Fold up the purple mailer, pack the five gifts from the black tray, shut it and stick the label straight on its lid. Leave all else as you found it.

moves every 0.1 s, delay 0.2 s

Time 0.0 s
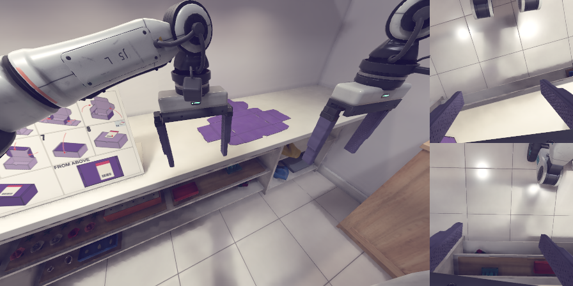C538 R573564319500600500404500470128e625508267 L490568321500600500404500470128e430520279 E483537

hold
E509500
E533498
E567497
E599495
E622495
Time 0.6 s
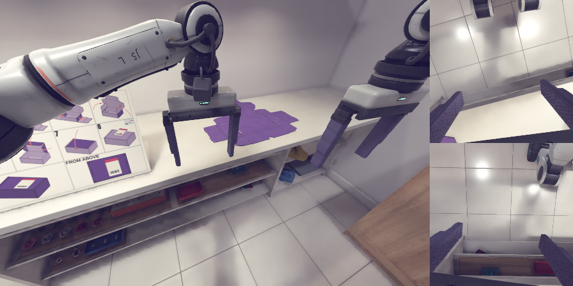C537 R580564313500600500402500478128e628508257 L497568321500600500402500478128e434520285 E488537

E630494
E624494
E602495
E568497
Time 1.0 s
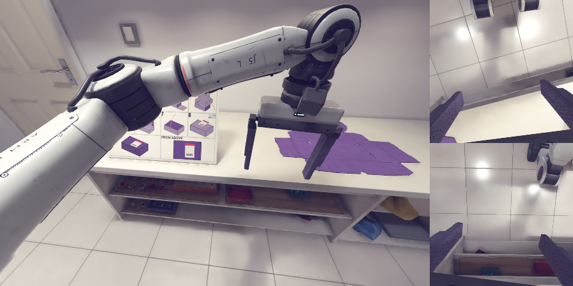C536 R612565262500600500404500529128e625508189 L544568310500600500404500529128e471521310 E517536

hold
hold
hold
hold
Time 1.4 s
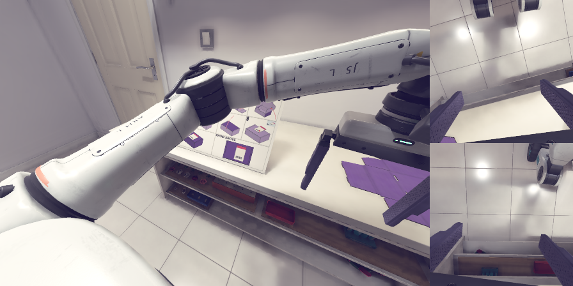C535 R617565228500600500417500556128e609509154 L566569294500600500417500556128e496521315 E534535

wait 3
R500498500 L500498500
R500494500e500494500 L500494500e500494500
R500488500e500487500 L500488500e500487500
R500483500e500482500 L500483500e500482500
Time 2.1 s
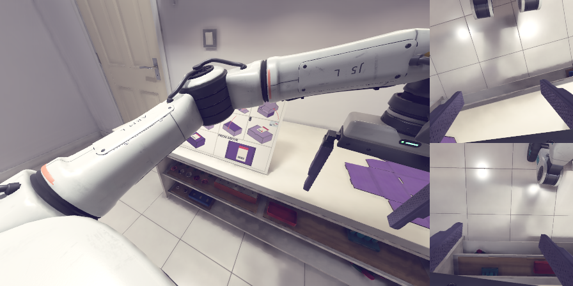C535 R617565227500600500418500557128e608508154 L566568294500600500418500557128e497521315 E535535

R500478500e500479500 L500478500e500480500
R500473500e499476501 L500473500e500477499
R500476500e499478500 L500476500e500477499
R500480500e500480500 L500480500e500480500
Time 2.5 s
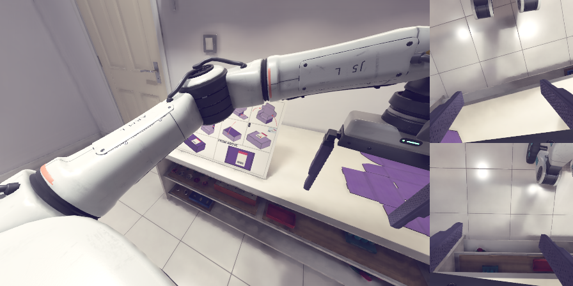C535 R617564227500600500418500557128e608508154 L566568294500600500418500557128e497521315 E535535

R500481500e500480500 L500481500e500481500
R500480500e500480500 L500480499e500480500
R500480500e500480500 L500480500e500479500
R500480500e500480500 L500480500e500479500
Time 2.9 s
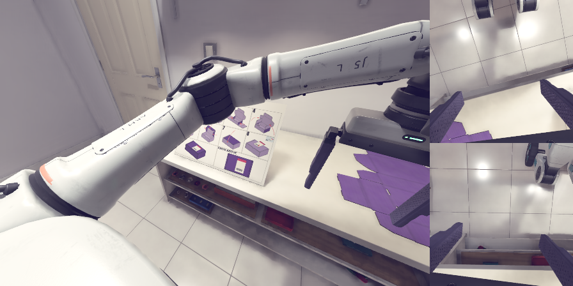C535 R617563227500600500418500557128e607508154 L566567294500600500418500557128e497520315 E535535

R500482500e500481500 L500482500e500481500
R500482500e500481500 L500481500e500482500
R500481500e500481500 L500481500e500481500
R500481500e500481500 L500482500e500481500
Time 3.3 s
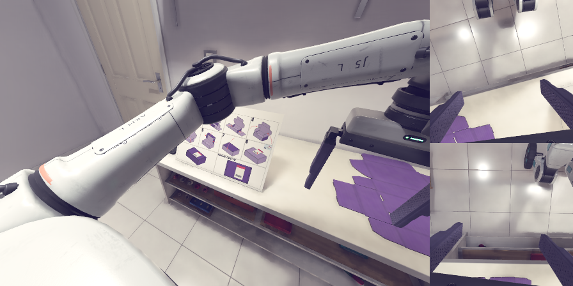C535 R617563227500600500418500557128e607508154 L566567294500600500418500557128e497520314 E535535

R500482500e500482500 L500482500e500482500
R500482500e500482500 L500482500e500482500
R500482500e500482500 L500482500e500482500
R500483500e501483500 L500483500e500483501
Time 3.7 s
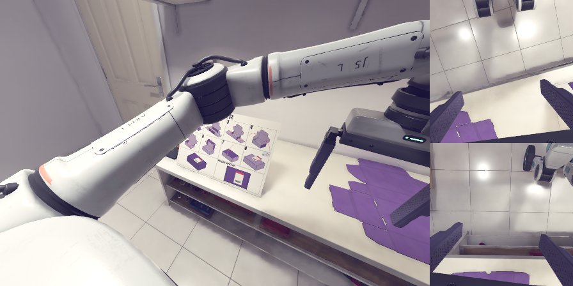C535 R617563227500600500418500557128e607508154 L566567294500600500418500557128e497520314 E535535

R500487500e502484499 L500487500e500484502
R500493500e501489499 L500493500e500489502
Re500497500
hold
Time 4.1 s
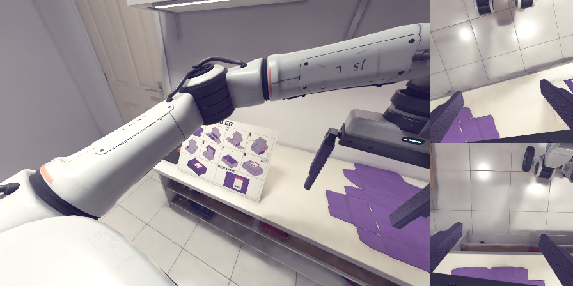C535 R617564227500600500418500557128e608508154 L566568294500600500418500557128e497521315 E535535

hold
hold
L500499500
hold
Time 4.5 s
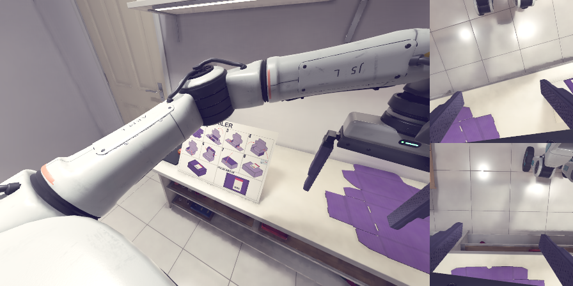C535 R617565227500600500418500557128e608509154 L566569294500600500418500557128e497521315 E535535

L500500498499499500500
L501501495498498499500
L502501492496497499500e498498501
L502501489495495499500e497495501
L503501485493493498500e497496502
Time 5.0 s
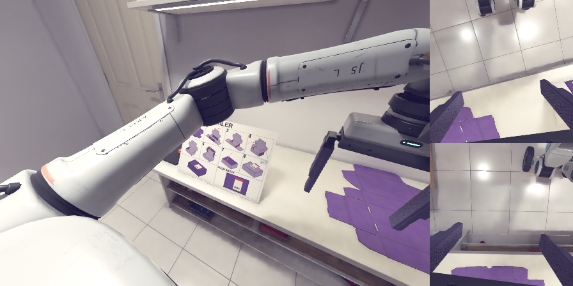C535 R617565227500600500418500557128e608509154 L567569293501600499417501556128e497521315 E535535

L503501481491492498500e497497502
L503500478489490499500e496496502
L503499475487488500500e495495502
L504497471485486500500e494495503
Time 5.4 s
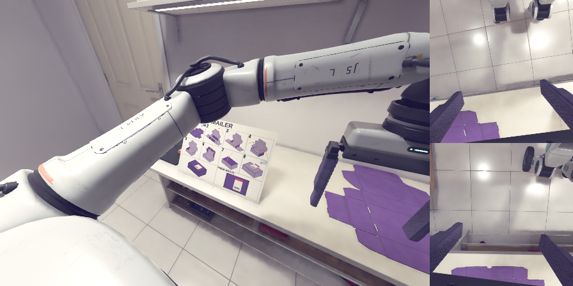C535 R617565227500600500418500557128e608509154 L568570286504599488412509547128e496520316 E535535

L504495469483483501500e492495504
L504492467482481502500e492495504
L506489467480478504500e492495504
L507485467477476506500e491494504
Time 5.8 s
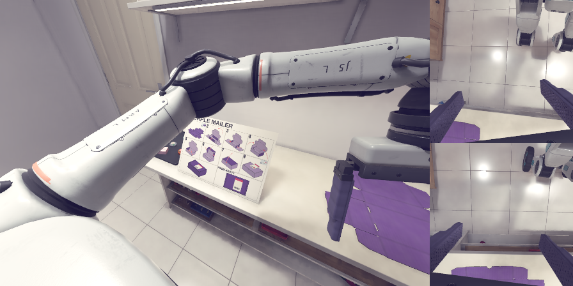C535 R617565227500600500418500557128e608509154 L570569273508594468404516523128e493518317 E535535

L509481468475474508500e490493504
L512477471474471510500e489493504
L516474476472469513500e489493504
L519471483469467516500e488494505
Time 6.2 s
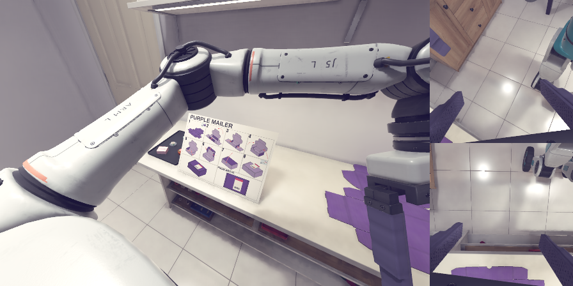C535 R617565227500600500418500557128e608509154 L573562259517580443402508482128e489514318 E535535

L523470491468465518500e487493505
L527469500466464520500e487493504
L530470510464463522500e487493504
L531473519463463524500e486494504
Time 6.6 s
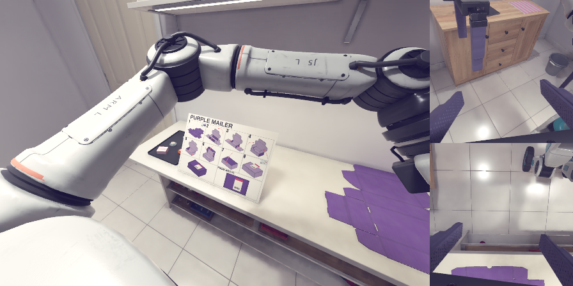C535 R617565227500600500418500557128e608509154 L581550251536555425426467441128e484511320 E535535

L529477522461464525500e488494503
L526481520458466526500e490495502
L520486511456471528500e494497501
L513493501455475529500e498500501
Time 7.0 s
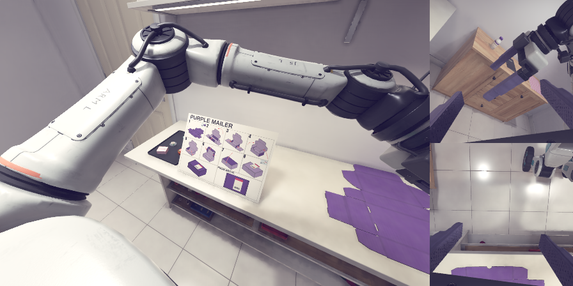C535 R617565227500600500418500557128e608509153 L595538258563530429484415449128e479508321 E535535

L508499492455478530500
L503507487456481532500
L500516486457482534500
L498524491459479536500
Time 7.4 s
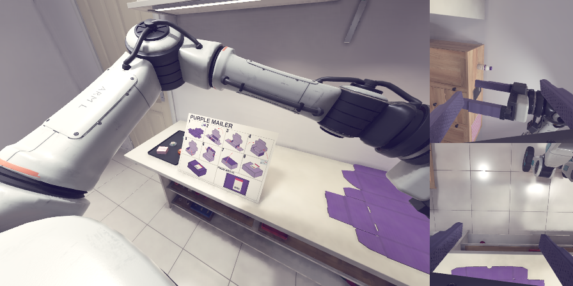C535 R617565227500600500418500557128e608509154 L601534259580518442535408519128e478507321 E535535

L499531503463474537500
L501532519471471534500e504494495
L502529532480469529500
L500524540487469525500
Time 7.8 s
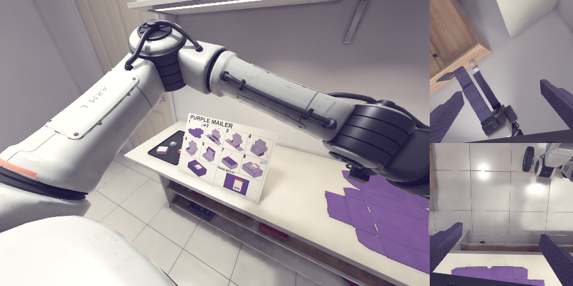C535 R617565227500600500418500557128e608509154 L601544256585531456552467579128e479507320 E535535

L496519543490470521500
L490516541492471519500e502493494
L485514537493472518500e503496495
L481512533494473516500e503494494
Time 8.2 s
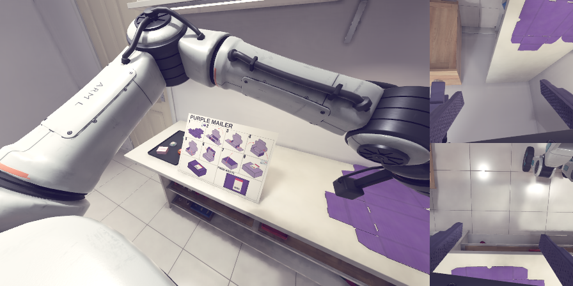C535 R617565227500600500418500557128e608509154 L601556273582556486514505599128e481504318 E535535

L477510529494474515500e502494495
L474508524495476514500e502495495
L472506520496478513500e503495495
L472505517497479512500e503495495
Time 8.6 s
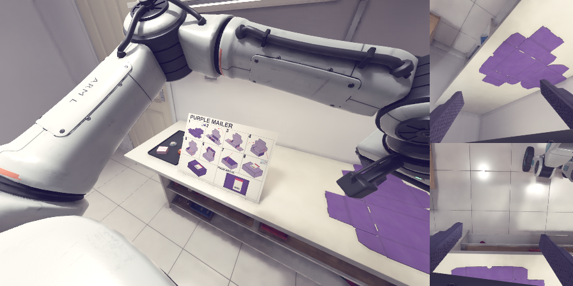C535 R617565227500600500418500557128e608509154 L592561288565575510470514594128e482502316 E535535

L473503513497481511500e503495495
L474501510498483510500e502496495
L476500509499485509500e502497496
L478499507499487508500e502498497
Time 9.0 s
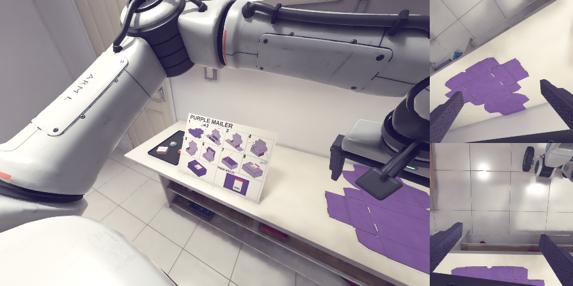C535 R617565227500600500418500557128e608509154 L580563295545586523439511578128e482500314 E535535

L481498505499489507500e502498497
L484499503499491506500e502498497
L487499502500493504500e501498498
L491499501500495503500
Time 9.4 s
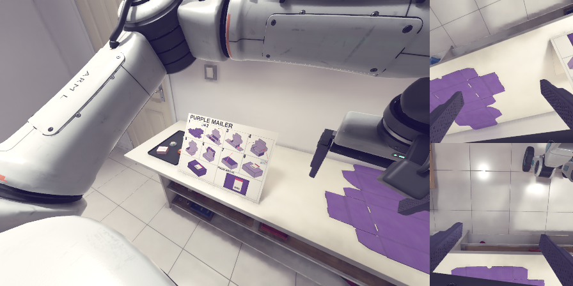C535 R617565227500600500418500557128e608509154 L570563298529591529423504564128e483498312 E535535

L494499501500497502500
hold
hold
hold
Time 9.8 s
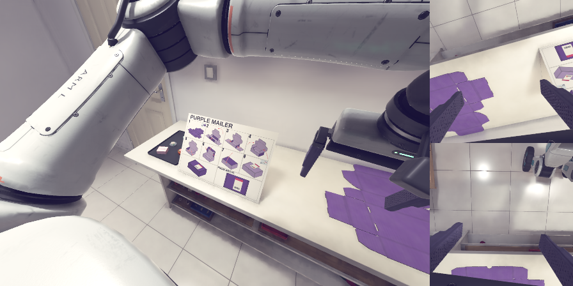C535 R617565227500600500418500557128e608509154 L565562299522593531418500557128e483497312 E535535

hold
R498501502501502501500
R496502505503504502500
R494503508505506504500e500504496
R491503512507509506500e499504495
R488503515509512508500e499506494
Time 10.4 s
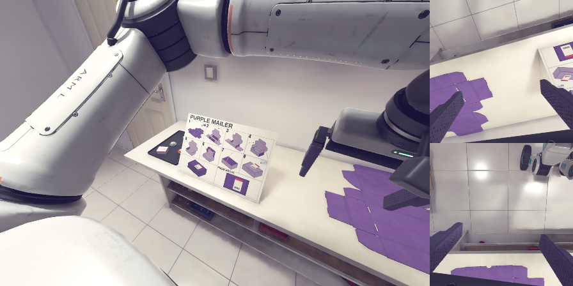C535 R616565228499600502420498559128e608509153 L565562299522593531418500557128e483497312 E535535

R486503519510514510500e500508494
R484501523511516512500e501510494
R482499526512519515500e501512493
R481495530513522519500e500513491
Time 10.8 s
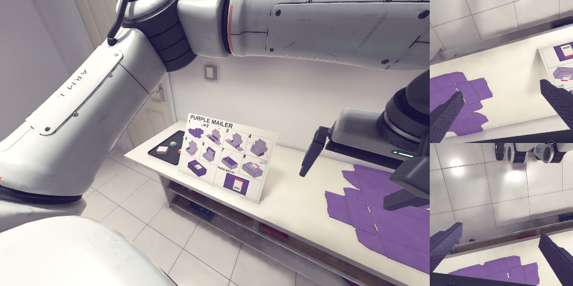C535 R611567235488598516432480571128e608512151 L565562299522593531418500557128e483497312 E535535

R480491533513524522500e501515492
R480486535513525525500e502518493
R481480537513526529500e502519493
R483474538512527533500
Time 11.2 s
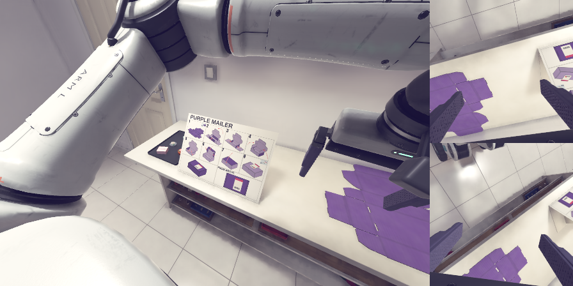C535 R603565248471587540468452582128e608517148 L565562299522593531418500557128e483497312 E535535

R487469539510528537500
R491465538509527542500e504521499
R496462537508526546500e505523500
R503460535506525549500e506523502
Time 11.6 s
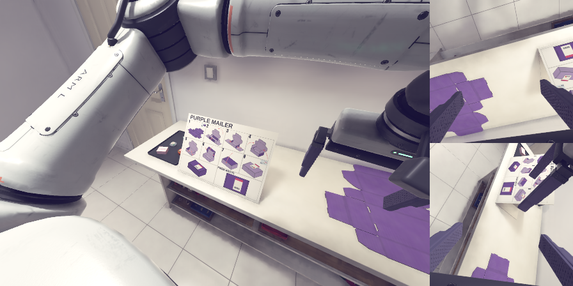C535 R595554265458559569532438572128e609525145 L565562299522593531418500557128e483498312 E535535

R510461532504523553500e506521503
R515464529503520556500e508520507
R521470527502518558500e507519509
R525477526500517560500e508517511
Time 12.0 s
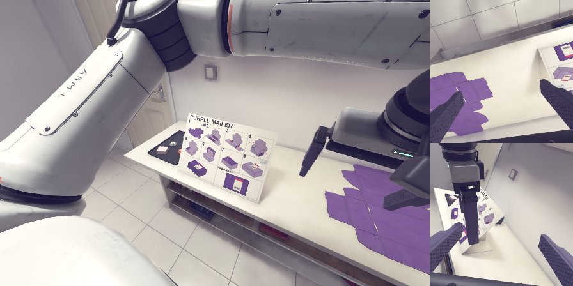C535 R596536280459519589588482544128e612535146 L565562299522593531418500557128e483497312 E535535

R527488525498515561500e508516514 Le499499500
R527497523497513561500e509514516
R528505522497513561500e510511517
R529512518497513560500e509506517
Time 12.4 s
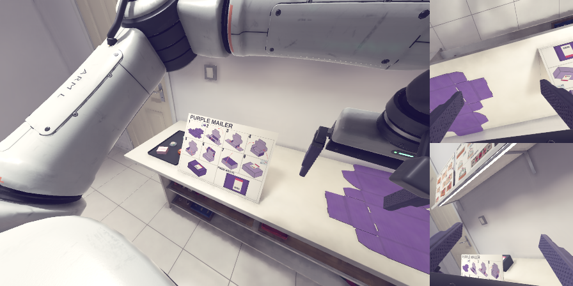C535 R606527292481491598574564520128e615542151 L565562299522593531418500557128e483497312 E535535

R528521513495514559500
R524529508493516556500e507502515
R521534503492517551500e507497514
R520531496492518545500e505495511
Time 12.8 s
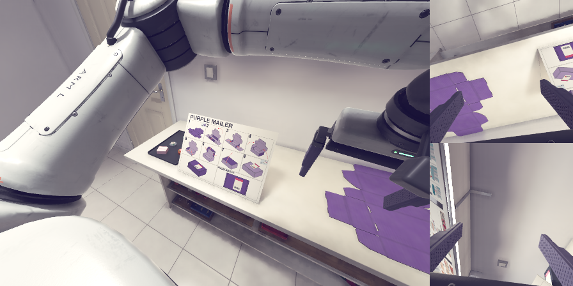C535 R619531300511493599494600508128e618546159 L565562299522593531418500557128e483497312 E535535

R516531489491518541500e504495508
R508533484489517538500e503493507
R504534479488517534500e502491506 Le501502501
R509533474487519529500e502490505 Le499503501
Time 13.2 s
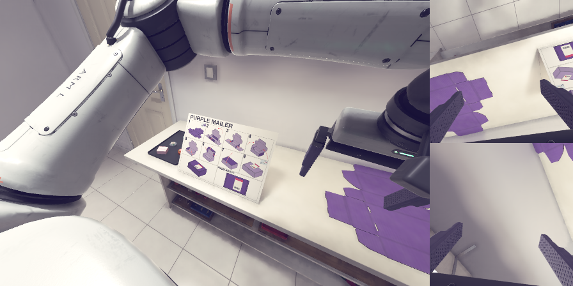C535 R627546298532522592430571507128e621544164 L565562299522593531418500557128e483497312 E535535

R517528468486521526500e500491503
R517522464486520524500e499489502
R511519463487519521500e500491502
R504515464487517519500e500493500
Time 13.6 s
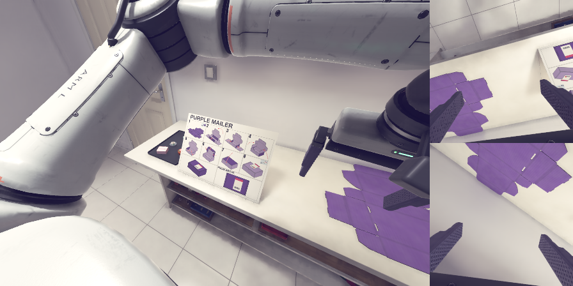C535 R631560287538555574409534522128e621540165 L565562299522593531418500557128e483498312 E535535

R498511466488514517500e499490501
R496508469489512515500e500493501
R494505472490511513500e500493502
R492504475491509511500e500494501
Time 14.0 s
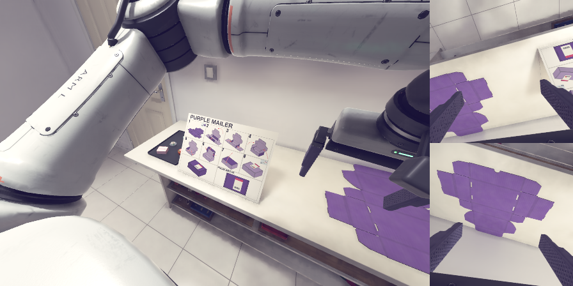C535 R634567271534578552410512541128e621536164 L565562299522593531418500557128e483498312 E535535

R493502479493507509500e499495500
R494501483494506508500
R495499487495504506500
R496499492497502504500
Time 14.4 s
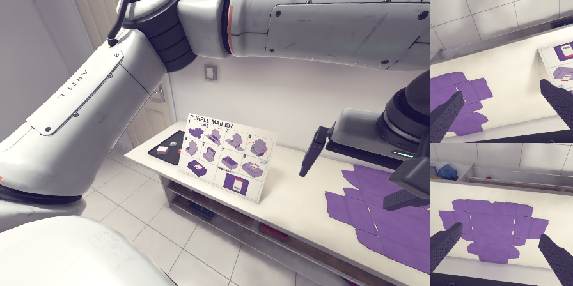C535 R630569259526589537415502553128e620534164 L565562299522593531418500557128e483498312 E535535

R498500496
R500500498499501500500
hold
hold
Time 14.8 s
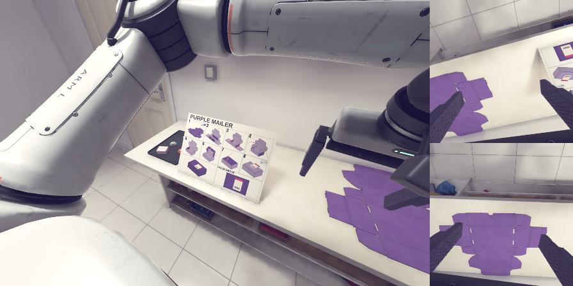C535 R629568255521593531418500557128e620533164 L565562299522593531418500557128e483497312 E535535

hold
E497500
E481500
E454501
E421501
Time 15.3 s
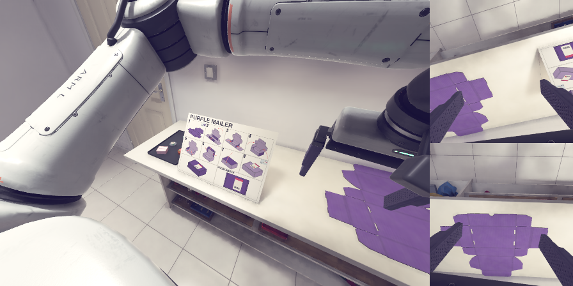C535 R629568255522593531418500557128e621533165 L565562299521593531418500557128e483497312 E535535

E391501
E368502
E355502
E353502
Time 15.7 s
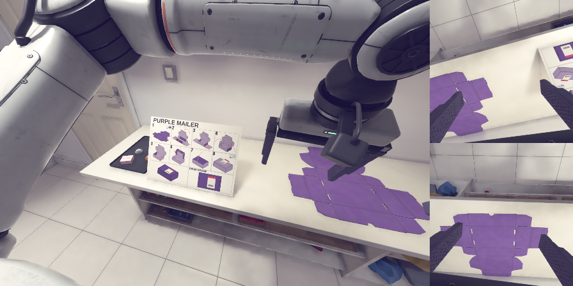C535 R616568291512593536405500531128e634533202 L542562315512593536405500531128e460497303 E518535

E361502
E379502
E407501
E441501
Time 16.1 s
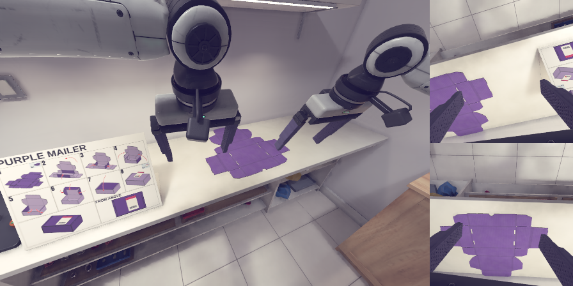C536 R555568347488593536405500468128e623533286 L482562322488593536405500468128e423497264 E482536

hold
hold
hold
hold
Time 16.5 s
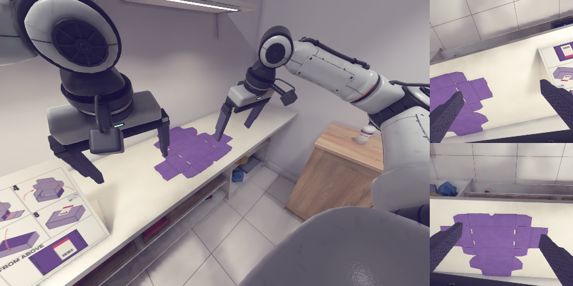C536 R514568358477593530421500439128e598532323 L453562311477593530421500439128e416497237 E463536

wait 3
B500500498
B500500492
B500500484
B500500476
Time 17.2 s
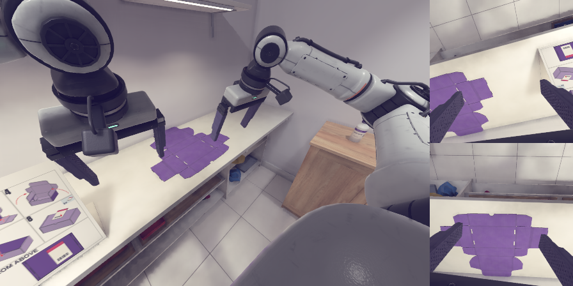C536 R513568359477593530421500438128e597532324 L452562310477593530421500438128e416497236 E462536

R501500500 B499500469
B499500463
R501500499 L501500500 B499500456
B500500450
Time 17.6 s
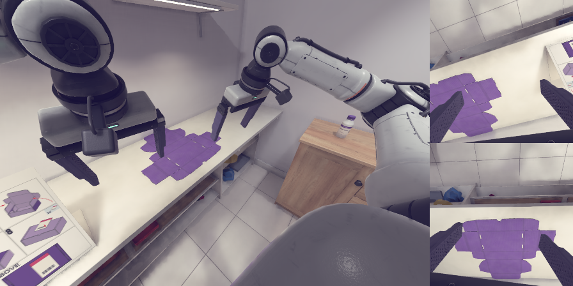C536 R513568359477593530421500438128e597532324 L452562310477593530421500438128e416497236 E462536

B500500444
B499500439
R501500500 B499500434
L501499500 B499500430
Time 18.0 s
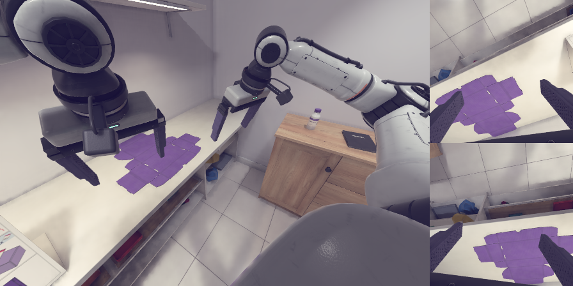C536 R513568358477593530421500438128e597533324 L452562311477593530421500438128e416497236 E462536

B499500427
B499500424
B499500421
B499500420
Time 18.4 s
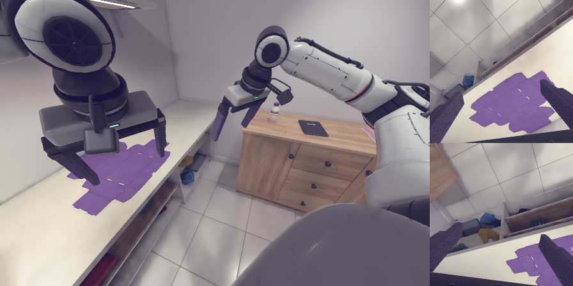C536 R513568358477593530421500438128e597533324 L452561311477593530422500438128e416497236 E462536

B498500419
B498500419
B499500420
B499500421
